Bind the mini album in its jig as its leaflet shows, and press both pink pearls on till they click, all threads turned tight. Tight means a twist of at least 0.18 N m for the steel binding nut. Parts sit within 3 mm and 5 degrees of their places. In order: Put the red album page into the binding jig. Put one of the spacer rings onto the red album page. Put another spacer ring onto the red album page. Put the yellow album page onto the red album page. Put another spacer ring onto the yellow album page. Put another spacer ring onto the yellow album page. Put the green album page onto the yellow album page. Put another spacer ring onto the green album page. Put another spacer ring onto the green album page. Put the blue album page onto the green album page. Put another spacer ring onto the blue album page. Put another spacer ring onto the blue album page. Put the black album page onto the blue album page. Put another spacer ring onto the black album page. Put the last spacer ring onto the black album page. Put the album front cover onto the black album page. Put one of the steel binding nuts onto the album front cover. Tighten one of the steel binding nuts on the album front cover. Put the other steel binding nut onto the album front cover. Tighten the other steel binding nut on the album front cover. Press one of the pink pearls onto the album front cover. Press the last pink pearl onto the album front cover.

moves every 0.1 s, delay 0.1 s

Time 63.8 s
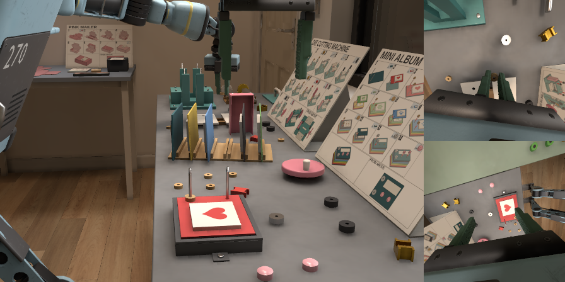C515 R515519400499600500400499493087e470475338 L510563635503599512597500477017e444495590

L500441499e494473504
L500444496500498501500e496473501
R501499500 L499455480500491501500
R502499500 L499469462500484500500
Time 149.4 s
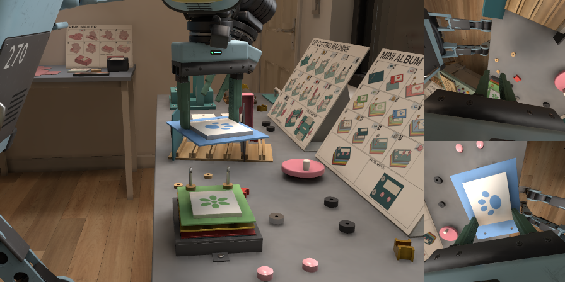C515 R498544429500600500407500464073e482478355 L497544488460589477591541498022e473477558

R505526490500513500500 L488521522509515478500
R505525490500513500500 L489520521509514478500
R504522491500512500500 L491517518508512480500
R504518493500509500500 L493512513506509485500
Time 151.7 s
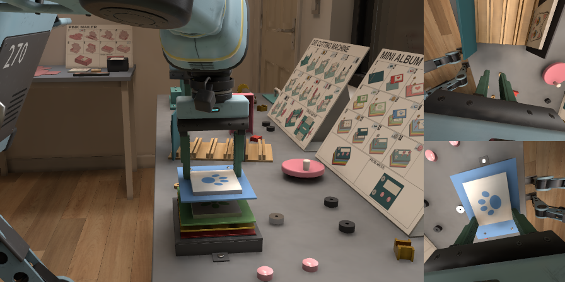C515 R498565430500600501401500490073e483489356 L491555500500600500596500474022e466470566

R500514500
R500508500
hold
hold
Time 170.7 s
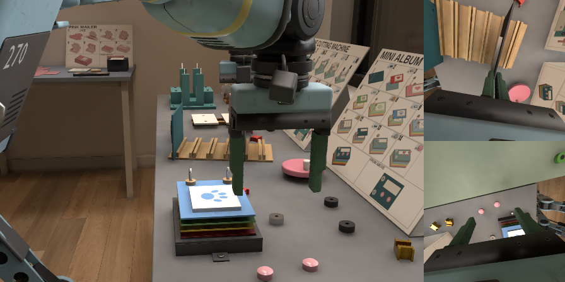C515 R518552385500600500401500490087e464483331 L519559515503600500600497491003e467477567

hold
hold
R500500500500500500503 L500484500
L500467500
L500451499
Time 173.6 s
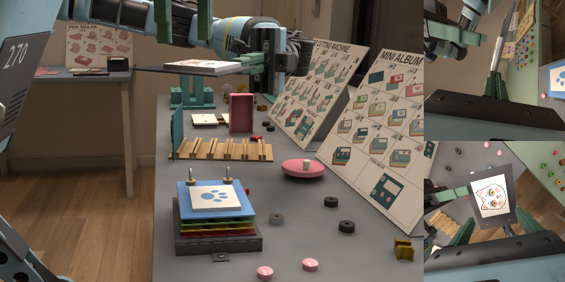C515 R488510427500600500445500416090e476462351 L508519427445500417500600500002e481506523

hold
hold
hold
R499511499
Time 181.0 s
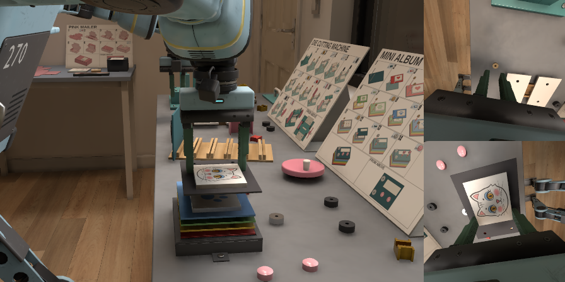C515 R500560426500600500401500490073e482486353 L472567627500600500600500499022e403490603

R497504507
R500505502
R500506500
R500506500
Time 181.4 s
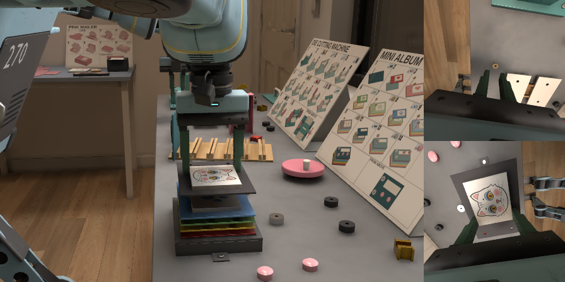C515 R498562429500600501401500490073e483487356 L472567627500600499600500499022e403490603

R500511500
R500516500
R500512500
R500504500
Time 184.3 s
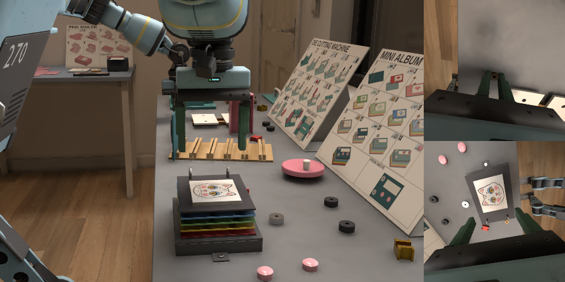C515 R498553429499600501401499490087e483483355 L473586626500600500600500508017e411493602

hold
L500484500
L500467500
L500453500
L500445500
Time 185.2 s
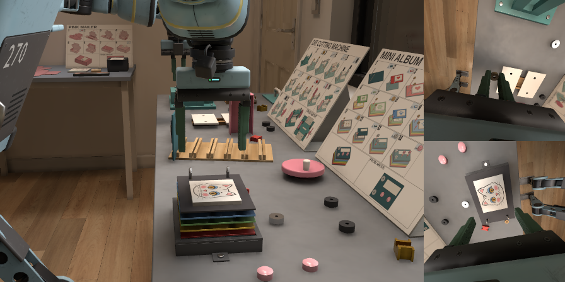C515 R498553429499600501401499490087e483483355 L474551626500600500600499508017e401489603

R501499499500502500500 L500446489500496501500
R503497498500504500500e499495498 L502454478500492500500
R505494496500508500500e498494496 L504475462500486500500
R507492494500511500500e497494495 L505497449499481500500
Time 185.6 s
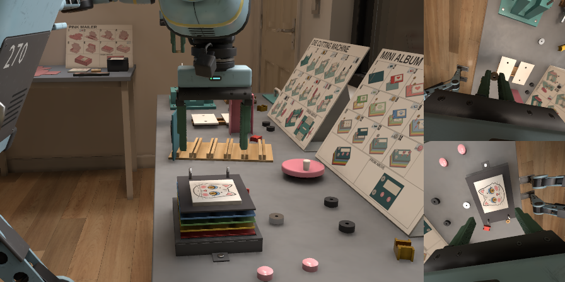C515 R499552429499600501400499494087e482482355 L474529619501600501599499517017e400487603

R508492494500512500500 L505508443499479500500
R508492494500512500500 L505512441499478500500
R508492494500513500500 L506513440499478500500
R508492494500513500500 L506512440499478500500
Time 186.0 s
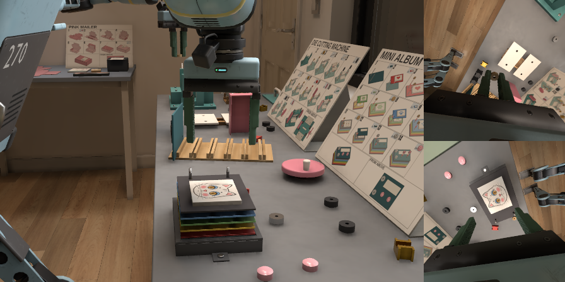C515 R503548426499600501401499513087e481480353 L476532594500600501588499547017e400487603

R508492494500512500500 L506511440499478500500
R508492494500512500500e500498498 L506511441499479500500e523496499
R508491494500512500500e498495498 L505512441499479500500
R508492493500512500500 L505510441499478499500
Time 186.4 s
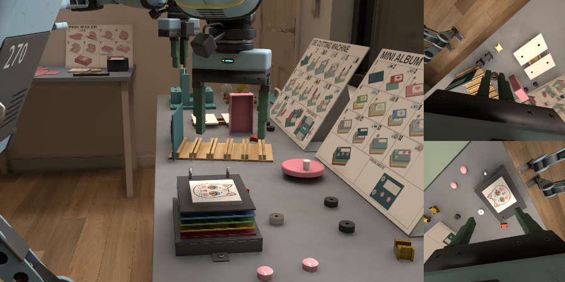C515 R506545424499600501405499531087e480479351 L478537568500600501569499573017e408487602

R508492493500513500500 L505511441499478500500
R508492494500513500500 L506511442499478500500
R508491494500512500500 L506511441499478500500
R508492494500512500500 L505511441499478500500e549495481
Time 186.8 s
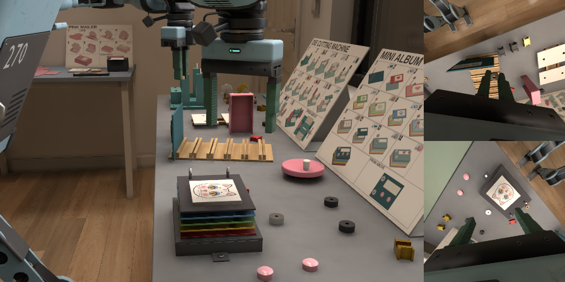C515 R510541421499600501413499549087e479477350 L480542543500600501541500591017e424485599

R508492494500512500500 L505511441500478500500e552495475
R508492494499512500500 L505510442500478500500e551498471
R508491494499512499500 L505511442499478499500e550501465
R508493494500512500500 L505511442499478499500e548503461
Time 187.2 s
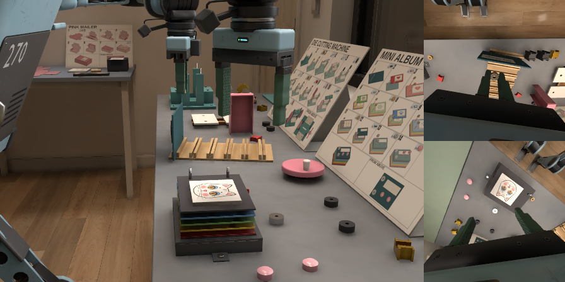C515 R513537418499600501423499564087e478475349 L482546517499600501510499600017e447483588

R508491493500512500500 L505510442499478500500e545504457
R508490493500513500500 L505510441499478500500e541505454
R508492494500513500500 L505511442500478500500e537507451
R508493494500512500500 L505510442500478499500e533507447
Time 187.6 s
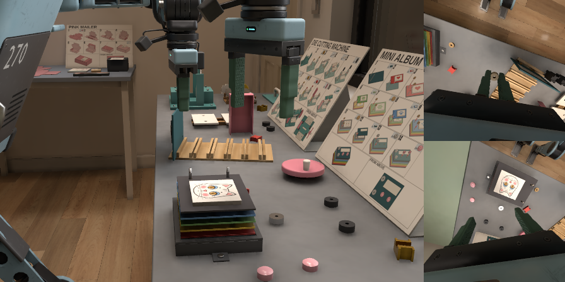C515 R517533415499600501437499578087e478473348 L484551492499600500477500597017e467485569

R508492494500512500500 L505510442499479499500e528508445
R508492494500512500500 L504511442499479500500e523510444
R508491494500512500500 L504511442499478500500e518510444
R507491494500512500500 L505510442499478499500
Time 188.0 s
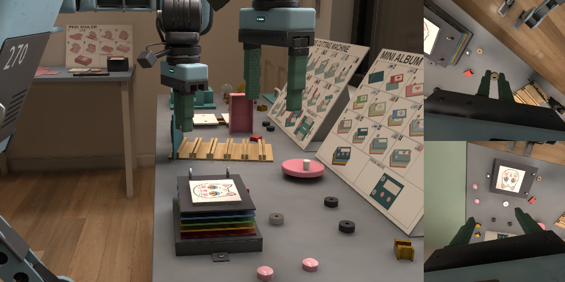C515 R520530413499600501452499588087e477472348 L485556466499600500447499585017e479489545

R507492494500512499500 L505510443499479499500
R507493494500512499500 L505509445500480500500
R506494495500510500500 L504507456500484500500
R505495497500506500500 L503505470499488499500
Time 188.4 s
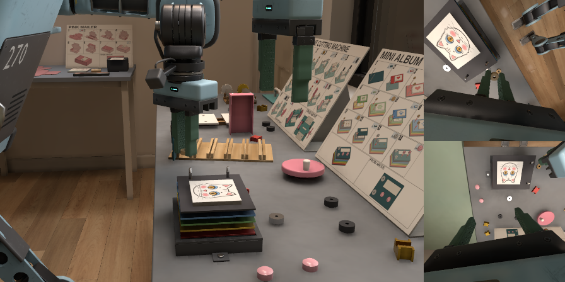C515 R523527410500600501469499595087e477471348 L487560442499600501424499564017e483493520

R502497499500503500500 L502503485499494499500
hold
R500500500
hold
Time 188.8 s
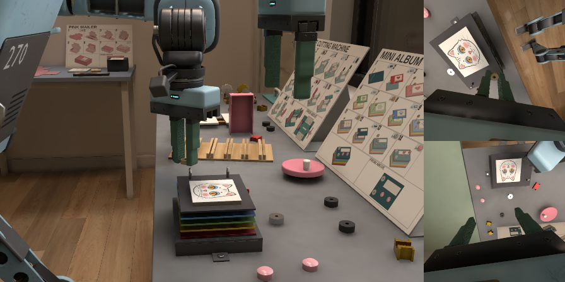C515 R524526409500600501473499596087e476470348 L488561436500600500419500558017e483495512

hold
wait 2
L503504505
L506507509
L505507507
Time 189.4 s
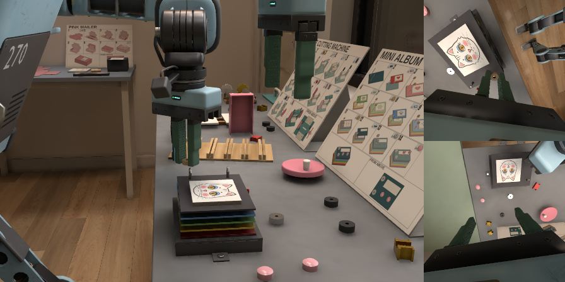C515 R524526409500600501473499596087e476470348 L489562437500600500419500558017e483495513

L502506502
L500506500
L499507500
L500511500
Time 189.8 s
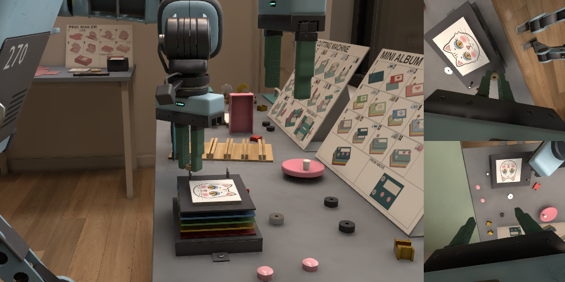C515 R524526409500600501473499596087e476470348 L489565438500600500419500558017e483497514

L500514500
L500510500
hold
hold
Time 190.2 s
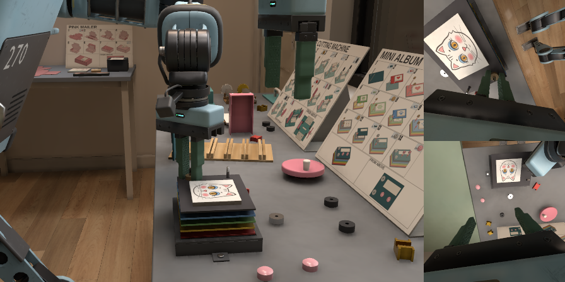C515 R524526409500600501473499596087e476470348 L489569438500600500419500558017e482499514

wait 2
R500500500500500500460 L500500500500499500517
R500500500500500500460
R500500500500500500460
R500500500500500500470
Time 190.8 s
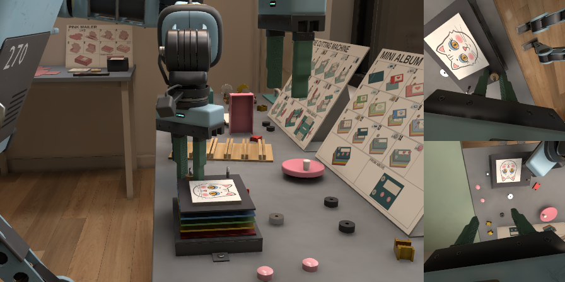C515 R524526409500600501473499596064e476470348 L489569438500600500418500558032e482499514

hold
hold
hold
hold
R500501501 L500492500
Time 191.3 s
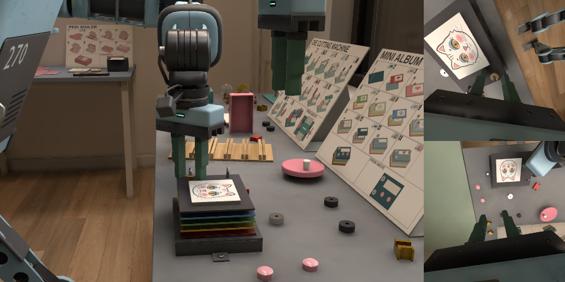C515 R524526409500600501473499596034e476470348 L489569438500600500418500558034e482499514

R500502502500502500500 L500477501
R500507508500508500500 L498470505
R500516519500518500500e510501514 L494474511
R501523528500525500500e513502521 L492484515
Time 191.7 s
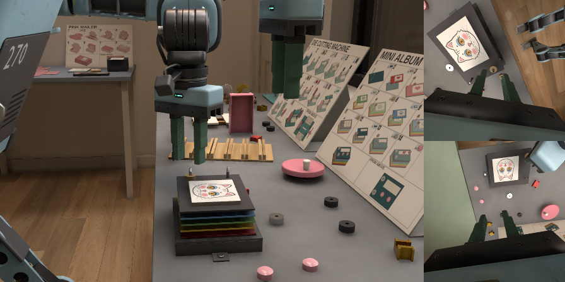C515 R524528412500600501482499598034e477471349 L489560440500600500418500558034e483495515

R502525531500527500500 L492493517
R501525531500528500500 L491499517
R501524530500528499500 L492500516
R501525531500528499500 L492500516
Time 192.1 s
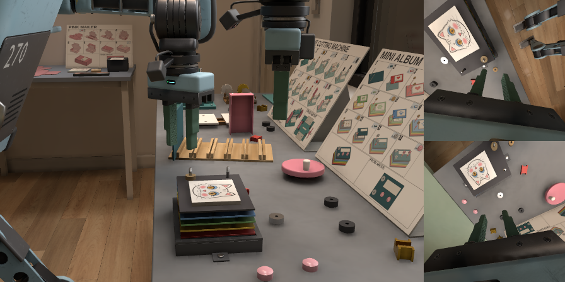C515 R525539425500600501523500597034e483473359 L485557447500600500418500558034e483492523

R501525531500528500500 L491500516
R501524531500528500500 L491500516
R501524530500528500500e509509529 L492501516
R502524530500528499500e508508530 L492500516e498496515
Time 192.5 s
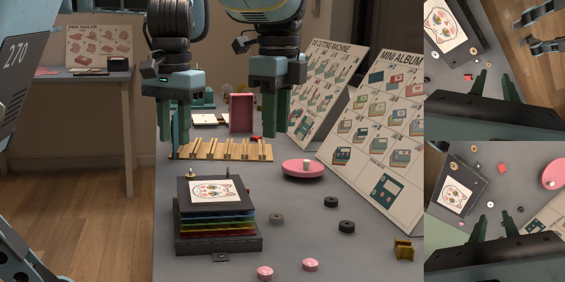C515 R525550439500600500562500579034e489477371 L481557454500600500418500558034e483492530

R501525531500528499500 L491500516
R501524531501528499500 L491500516
R501524530501528500500 L492500516
R501521526500524500500 L493500514
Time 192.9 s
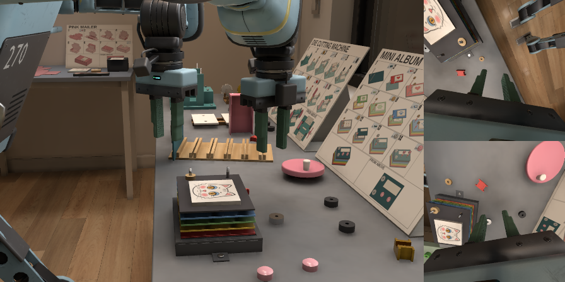C515 R526560452500600500589500546034e492482385 L478557461500600500418500558034e482491537

R501516520500518500500 L494500511
R501509512500511499500 L496500506
L499500502
hold
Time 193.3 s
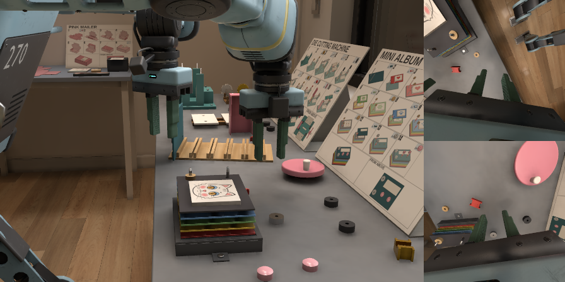C515 R526566460500600500597500524034e492487394 L475557465500600500418500558034e480491541

L500500500
R500500500
B496500500
B485499502
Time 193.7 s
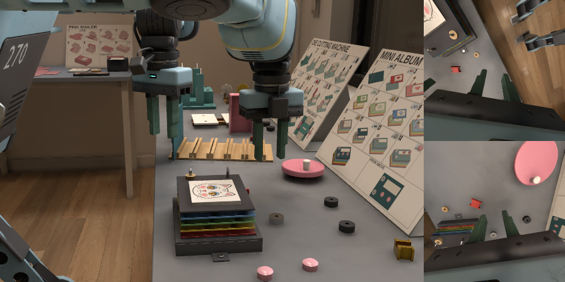C515 R526566460500600500597500524034e492487395 L475557465500600500418500558034e480491541

B470498504
B456498506
B447498506
B444498507
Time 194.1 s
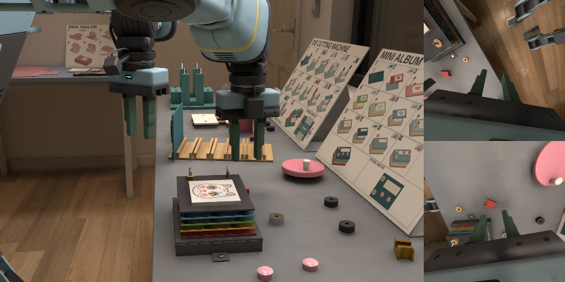C515 R512567460500600500597500525034e482487394 L461557465500600500418500557034e468491541

B447497507
B454498506
B465498504
B481499502
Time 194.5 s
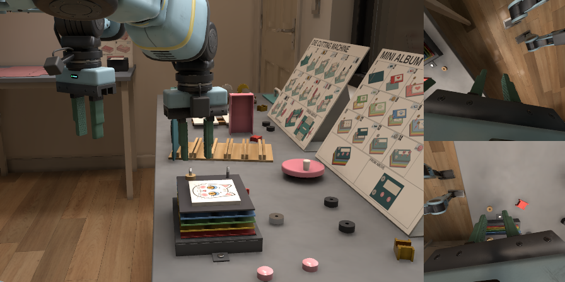C515 R489566459500600500596500527034e460487393 L438557463500600500417500555034e443491540

hold
R504503501500501501500
hold
hold
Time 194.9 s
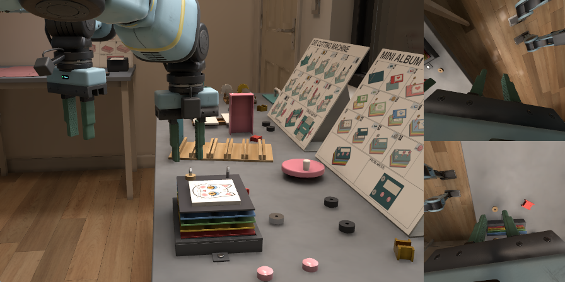C515 R487567459500600500596500527034e455487393 L437557463500600500416500555034e438491539

hold
hold
hold
hold
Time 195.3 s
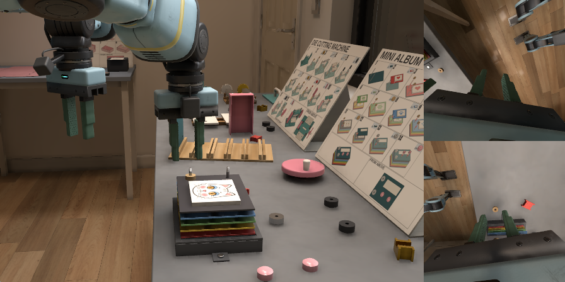C515 R487566460500600500596500527034e455488393 L436557463500600500416500555034e438491539

hold
R500506495
R502513490
R502515489
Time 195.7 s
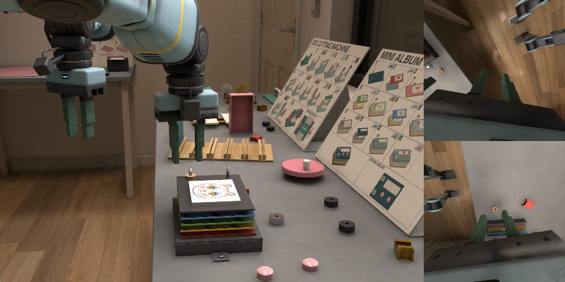C515 R487568458500600500596500527034e455488393 L436557463500600500416500555034e438491539

R501512491
R500507495
hold
hold
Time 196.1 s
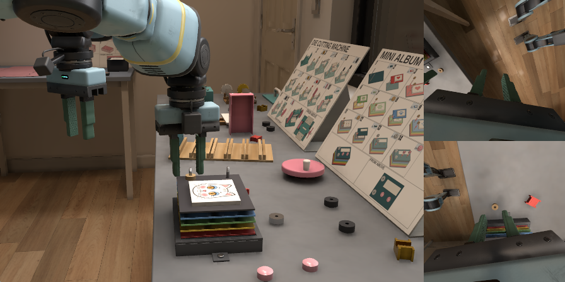C515 R487572455500600500596500527034e455491390 L436557463500600500416500555034e438491539

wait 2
R501514501500502500500
R502528502500503500500
R500531502500502500500
R500524501
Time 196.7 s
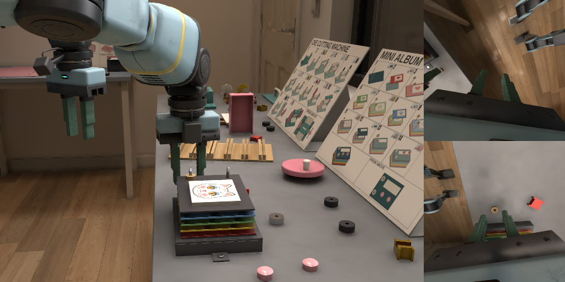C515 R488579455500600500597500524034e455494392 L436557463500600500416500555034e438491539

R500514500
hold
hold
R500500500
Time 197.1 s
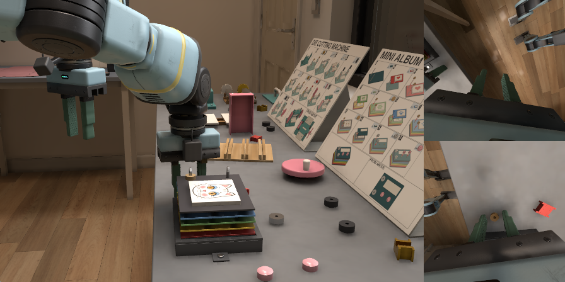C515 R488585456500600500597500524034e455499393 L436557463500600500416500555034e438491539

hold
hold
R500500500500500500466
hold
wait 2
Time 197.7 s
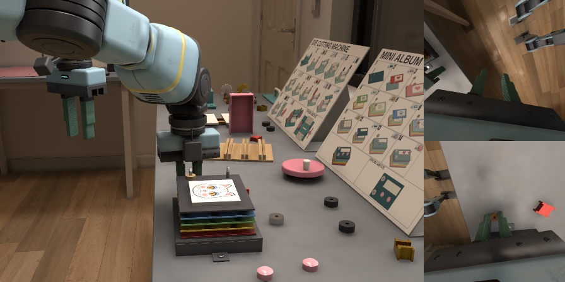C515 R488585456500600500597500524017e455499393 L436557463500600500416500555034e438491539

hold
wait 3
R500487500
R500473500
R502460499 L500499503500499500500
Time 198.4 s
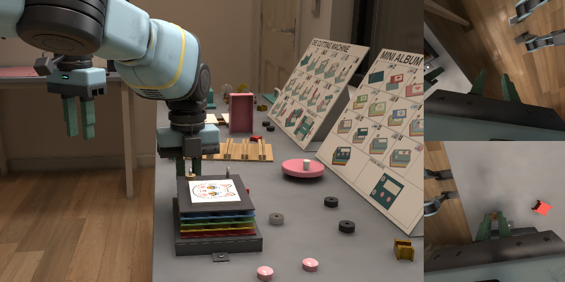C515 R488581456500600500597500524016e455497393 L436557463500600500416500555034e438491539

R504456498 L499498509500498500500
R511462493500499500500 L500492525500493500500
R518475487500498501500 L500487541500489500500
R521486484500498501500 L500485548500487500500
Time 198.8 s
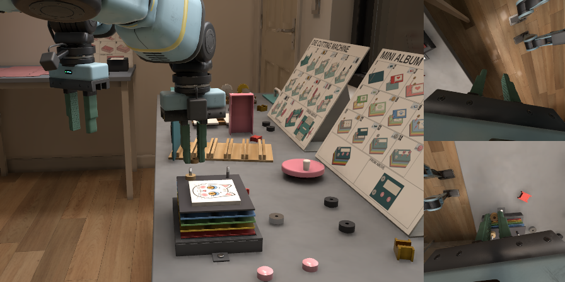C515 R491565453500600500597500525016e455488389 L436554471500600500413500549034e436490545

R522492484500498500500 L500485549500487500500
R522494484499498499500 L500485548500487500500e469488545
R520495485499498500500 L500486545500488500500
R516496488500498500500 L500489536500490500500
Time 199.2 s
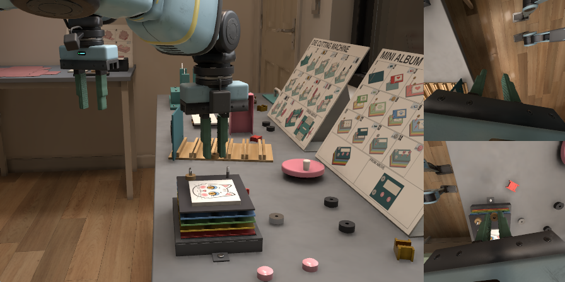C515 R501561446500600500596500528016e455487387 L436548492501600499405501530034e425486565

R511498492 L500492525501493501500
R506499495 L500496513
hold
L500500500500500500500
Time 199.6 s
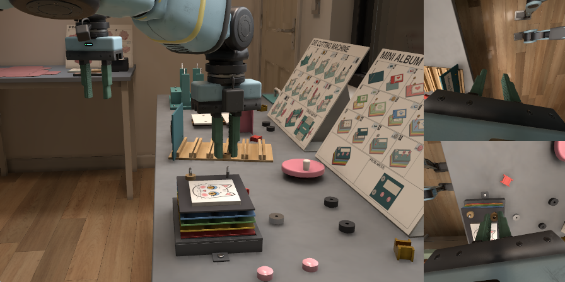C515 R505560443500600500596500529016e455487387 L436545501500600500403500522034e416484575

hold
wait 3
R502504496
R504508492
R503509493
